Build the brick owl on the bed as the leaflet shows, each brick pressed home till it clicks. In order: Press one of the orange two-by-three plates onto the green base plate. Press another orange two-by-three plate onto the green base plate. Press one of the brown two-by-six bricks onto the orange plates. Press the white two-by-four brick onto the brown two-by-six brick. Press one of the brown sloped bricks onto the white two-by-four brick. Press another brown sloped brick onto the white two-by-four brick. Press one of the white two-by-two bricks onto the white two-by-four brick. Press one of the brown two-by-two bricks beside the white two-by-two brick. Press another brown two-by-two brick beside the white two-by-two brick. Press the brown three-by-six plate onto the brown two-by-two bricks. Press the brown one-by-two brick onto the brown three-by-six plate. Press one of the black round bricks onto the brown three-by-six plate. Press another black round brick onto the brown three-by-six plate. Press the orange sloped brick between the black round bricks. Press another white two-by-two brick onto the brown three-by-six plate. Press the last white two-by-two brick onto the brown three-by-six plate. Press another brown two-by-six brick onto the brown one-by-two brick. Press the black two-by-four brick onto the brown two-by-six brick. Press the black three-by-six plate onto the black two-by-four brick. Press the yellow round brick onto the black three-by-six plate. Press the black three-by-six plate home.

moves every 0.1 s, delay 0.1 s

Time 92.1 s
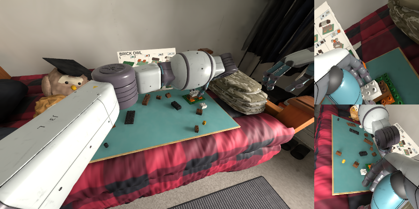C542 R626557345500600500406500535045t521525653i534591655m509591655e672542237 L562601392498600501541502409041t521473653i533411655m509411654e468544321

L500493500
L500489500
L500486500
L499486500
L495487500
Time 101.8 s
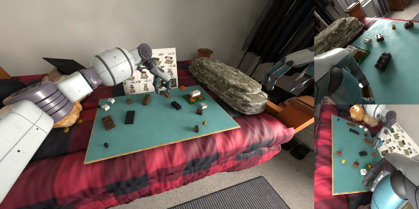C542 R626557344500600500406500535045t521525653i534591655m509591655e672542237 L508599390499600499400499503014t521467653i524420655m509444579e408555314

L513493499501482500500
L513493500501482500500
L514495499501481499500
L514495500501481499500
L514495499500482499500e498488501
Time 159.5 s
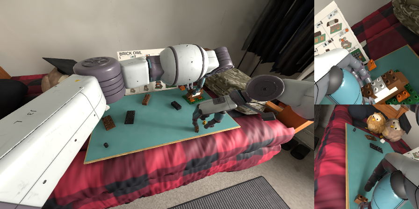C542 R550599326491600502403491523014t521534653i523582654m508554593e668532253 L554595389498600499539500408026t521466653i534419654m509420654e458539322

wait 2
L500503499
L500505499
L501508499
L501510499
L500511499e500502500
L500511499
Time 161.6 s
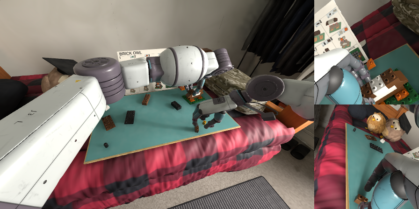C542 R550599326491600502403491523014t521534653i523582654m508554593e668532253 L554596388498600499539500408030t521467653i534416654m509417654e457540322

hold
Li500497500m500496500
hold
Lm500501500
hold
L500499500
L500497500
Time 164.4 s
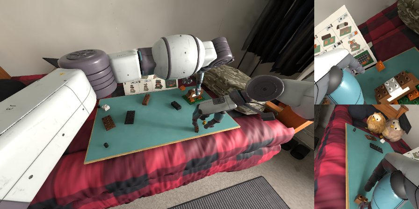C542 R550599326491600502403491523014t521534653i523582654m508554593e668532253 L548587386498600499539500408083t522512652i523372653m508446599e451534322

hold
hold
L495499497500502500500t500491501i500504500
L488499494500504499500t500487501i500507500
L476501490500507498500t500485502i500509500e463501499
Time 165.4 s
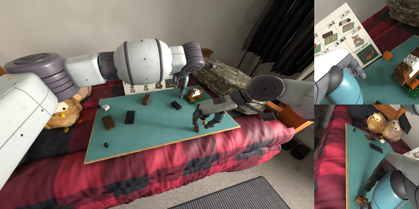C542 R550599326491600502403491523014t521534653i523582654m508554593e668532253 L526588377501600501514501401050t522490653i522393654m508446593e421536319

L448509479499517497500t502490483i501509488e428510471
L448509479499517497500t502494487i501504492e432510467
L449508479498517498500t501497493i501504492e437509464
L449508479498517498500t499499498e440508460
L449509479498517497500t500500499e440508455
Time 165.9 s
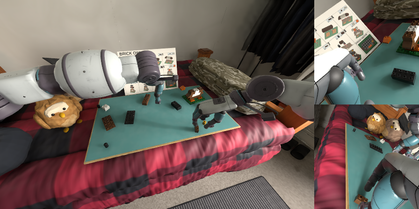C542 R550599326491600502403491523014t521534653i523582654m508554593e668532253 L499592366505600500483501402032t524478636i523405640m508446593e385541304

L449509480498517497500i500500499e445506453
L449509480498517497500e450505451
L449509480498517497500e454504449
L449510480498517497500e459504449
L449510480498517498500e465503451
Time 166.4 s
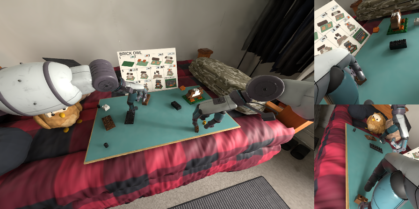C542 R550599326491600502403491523014t521534653i523582654m508554593e668532253 L472597355509600496453500412031t524478635i524406638m508446593e356544279

L449511480498516498500e469501452
L449511481498516498500
L450512481497517498500
L452513482497516498500
L457514484497514498500
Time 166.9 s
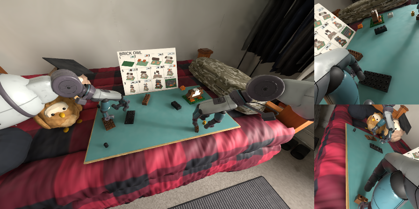C542 R550599326491600502403491523014t521534653i523582654m508554593e668532253 L446603344510599490428500430031t524478635i524406638m508446593e341545254

L465513487497512499500
L477511491498508499500e496501488
L487509495499504500500
L494505498499502500500
hold
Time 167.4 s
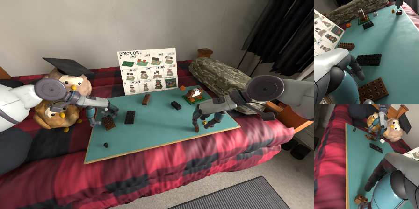C542 R550599326491600502403491523014t521534653i523582654m508554593e668532253 L432609338510599487418501442031t524478635i524406638m508446593e336547243

hold
hold
L502502503500500501500
L503505505500501501500
L502509504
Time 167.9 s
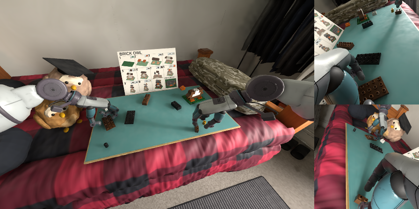C542 R550599326491600502403491523014t521534653i523582654m508554593e668532253 L432610339510599486418500443031t524478635i524406638m508446593e337548243

L500511502
L500509500
L500506500
hold
hold
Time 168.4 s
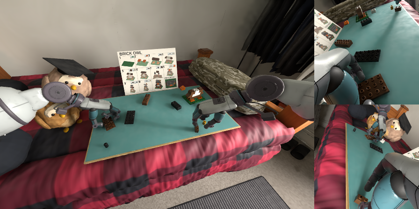C542 R550599326491600502403491523014t521534653i523582654m508554593e668532253 L433614340509599486418500443031t524478635i524406637m508446593e337549245

Lt500498498i500501498
Lt500495498i501505498
hold
hold
Lt500502501i501505500
Lt500501501i500502499m500500499
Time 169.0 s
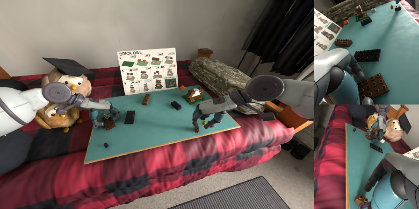C542 R550599326491600502403491523014t521534653i523582654m508554593e668532253 L433614340509599486418500443025t524474633i525411635m508446593e337550245

Lt500499501i500503499m500500496
Li500501499
Lt500495498i500503499m501500496
Li501504500m501500496
Lm500500496
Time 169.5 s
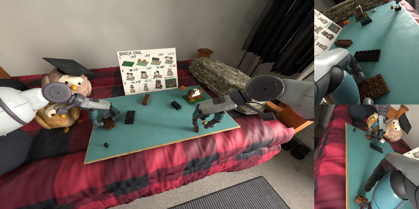C542 R550599326491600502403491523014t521534653i523582654m508554593e668532253 L433614340509599486418500443025t524474634i525412635m509445589e337549245

Li501505499m500500496
Lt500495498m500500496
Lm500500496
L501498500
L503494501m500500497
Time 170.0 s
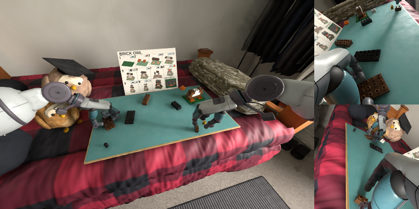C542 R550599326491600502403491523014t521534653i523582654m508554593e668532253 L433614340509599486418500443024t524474634i525412635m509445582e337549245

L508488503500498500500
L513485505500496500500m500499497
L520484508500493500500e505492514
L527484511500491500500
L536483514500489499500
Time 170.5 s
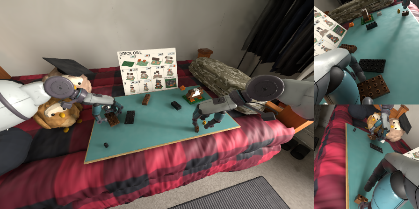C542 R550599326492600502403491523014t521534653i523582654m508554593e668532253 L440607342510599486422500437025t524473634i525412636m509444579e339547248

L542483516500487499500
L546484517500486499500e517493534
L548485519501485499500e520491537
L550486519501484499500e524494539
L551487519501484499500e528497541
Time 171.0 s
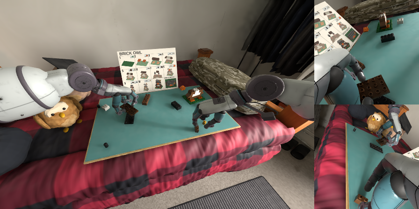C542 R550599326492600502403492523014t521534653i523582654m508554593e668532253 L463598352515598489441500419025t524473634i525412636m509444578e347544265

L551488520501484499500e531497542
L551490520501484499500e534498542
L551490520501484499500e540498543
L551491519501483499500e543499542
L551492519502483499500e546499540
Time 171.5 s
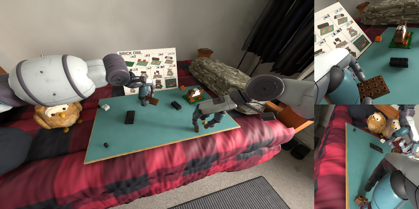C542 R550599326492600502403492523014t521534653i523582654m508554593e668532253 L491592362519598494467500406025t524473634i525412636m509444578e364542288

L552492520502484499500e550499539
L552493520501484500500e554498538
L552495520501483500500e559498536
L552495520502483500500e560497532
L552495519502484499500e562496528
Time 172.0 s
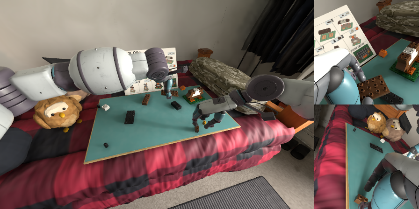C542 R550599326492600502403492523014t521534653i523582654m508554593e668532253 L519588373522598501497502400025t524473634i525412636m509444578e392541308

L552497519501484499500e566497525
L552498520501483500500e568498521
L553501519502483500500e570499517
L552502519502484500500e571499513
L545505516501486500500e563501508
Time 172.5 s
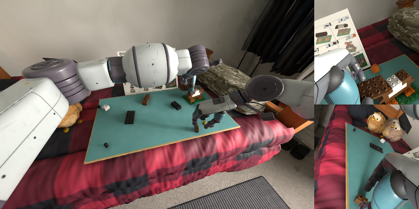C542 R550599326492600502403492523014t521534653i523582654m508554593e668532254 L547588384522597509527503404025t524473634i525412636m509444578e427540320

L537507514502488500500e554503504
L524509509502492500500e536504501
L512510505501496500500
L503507503
L501503501
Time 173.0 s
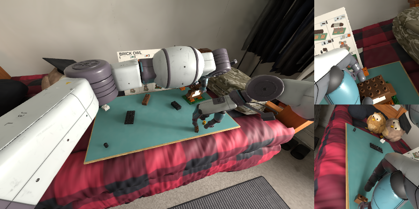C542 R550599326491600502403491523014t521534653i523582654m508554593e668532253 L561591389520597513542503409025t524473634i525412636m509444578e450541322

hold
hold
L501502500501500498500
L502504501501500497500
L501507501
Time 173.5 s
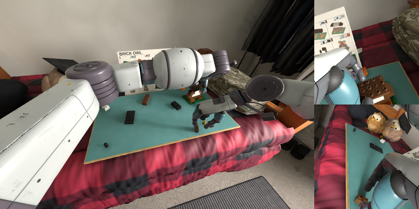C542 R550599326491600502403491523014t521534653i523582654m508554593e668532253 L561592390522597514542504409025t524473634i525412636m509444578e450542322

L500509500500500499500
L500509500
L500507500
hold
hold
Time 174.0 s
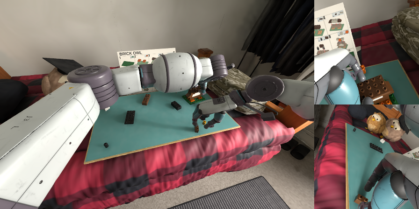C542 R550599326491600502403491523014t521534653i523582654m508554593e668532253 L562595390523596514542503409025t524473633i525412636m509444578e450545322

hold
L500501500t500498499i500503499
L500500500t500500501i500501500
Lt500501500i500499500
hold
L500499500t500502500i500498500
L500497500t500502500i500498500
L500493500t500504502i499496501m500501504
L500490500499500501500t500497500i500503500m500501515
L500492503496500507500t500493499i500507499m500501514e515486501
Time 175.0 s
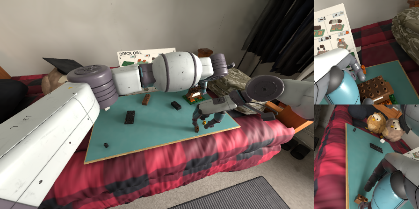C542 R550599326491600502403491523014t521534653i523582654m508554593e668532253 L562594390523596514542503409029t524476634i525409636m509445579e450545322

L501497505493500513500t500489498i501510499e528482500
L502500506491500515500t500490499i501510499e537483499
L502500505491499514500t500492500i501506500
L501499503495500509500t500494500i501505500
L500499501498500504500t500495500i500504500
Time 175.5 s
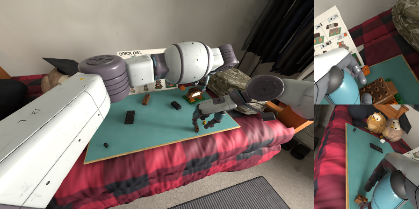C542 R550599326492600502403491523014t521534653i523582654m508554593e668532253 L561592391503600502542500409011t524464633i526420635m509446593e463537322

L499502500t500505499i500503499
L500505500t501498497i502509496m500500497
L500507500t500502500i500501500m499500500
L500507500t500498501m500500501
L499506500t499498502
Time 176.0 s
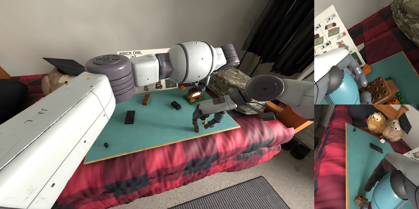C542 R550599326491600502403491523014t521534653i523582654m508554593e668532253 L561594391500600500542500409004t525461632i528428633m509446591e466538321

L499509500t500497499i500502500m500500499
L499511500500500500500t501493497i501507498m500501496
L499514501t500496499i500505500
L500515501i500501502m500500496
L501516499t499499501m500500496
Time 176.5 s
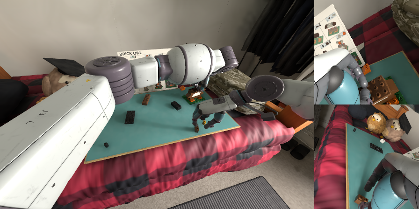C542 R550599326491600502403491523014t521534653i523582654m508554593e668532254 L561595392500600501542501409000t525456629i528432630m509447590e465539322

L501519500m500500496
L500520500t499501503i499498503m500500496
L500520500t499503503i499497503m500500496
Li499496504
Lt499504504m500499498
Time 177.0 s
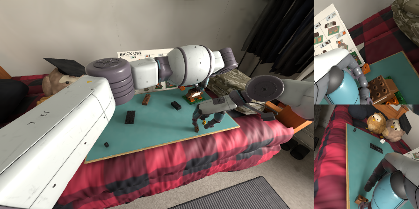C542 R550599326492600502403491523014t521534653i523582654m508554593e669532254 L561596392501600502542501409000t525454629i528431630m509446584e465540322

Lt499505504i499495505m500499501
Lm500499503
L501521500m500500504
L502522500m500500504
L502522500m500500503
Lt499504504i499496505
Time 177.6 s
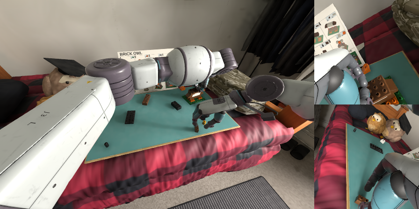C542 R550598327492600502403491523014t521534653i523582654m508554593e669532254 L561596392501600502542502409000t525455629i528431630m509446586e466540322

Lm500500499
Lt499503504i499497505m500500497
Lm500500496
L502524500m500500496e502506499
L503525500
hold
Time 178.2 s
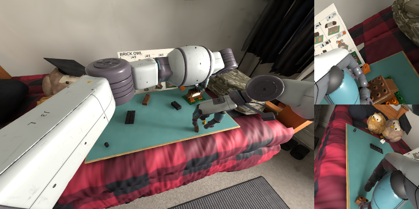C542 R550598327492600502403491523014t521534653i523582654m508554593e669532254 L561596393501600503543502410000t525455629i528431630m509445584e466540322

hold
R499504505500499500500 L502520500t499503503i499498504m500499498
R497506507 L502515500
R496511507500499500500e498497510 L502510500m500499498
R496515505e497499509 L502505500
